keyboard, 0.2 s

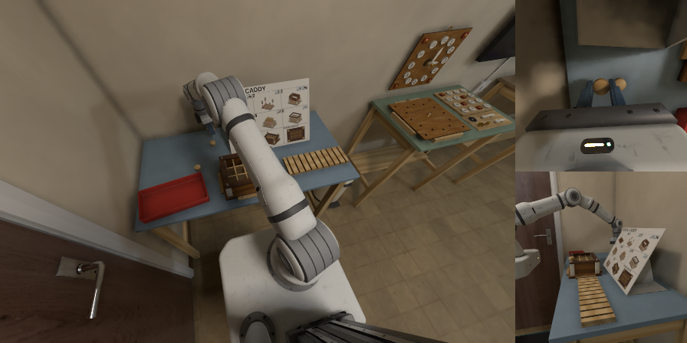R -232 668 712, 12 99 5, 38 0 -92, 28. Base. Camera 738, 0 83 56, 100 0 0

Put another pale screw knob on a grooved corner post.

> a2 r8 s28 q7 x28
